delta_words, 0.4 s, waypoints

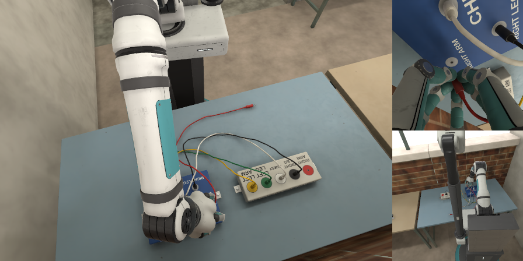R 3 612 50, 29 95 12, 87 -31 37, 10, tips 0 -16 143, 9 -3 146, 7 8 143, -8 9 142, -12 -2 145. Base. Camera 1522, -5 89 46, 100 5 0

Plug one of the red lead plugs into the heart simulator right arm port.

R left 1 down 3 near 1 tipaway 6 cw 2 tipright 10 close 10t500515490i468510474m483479480r516480481l531509475 B500500500
